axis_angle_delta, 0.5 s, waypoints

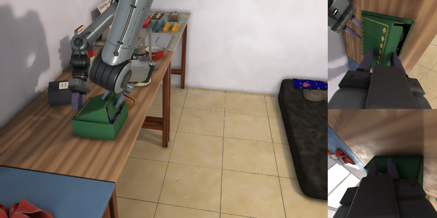R 446 -31 69, -7 62 -78, -29 -77 -58, 30. L 285 -8 137, 51 -2 -86, -86 4 -51, 52. Base. Camera -86 1044 775, 12 -84 -53, -99 -15 0

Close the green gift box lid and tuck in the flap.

right position: -0.1 0.1 0.0; rotation: 0.40 0.86 -0.31 0.2; gripper: 3.0
left position: -0.5 0.0 -1.0; rotation: -0.04 -1.00 -0.01 5.4; gripper: 5.2
base: 0.0 0.0 0.0
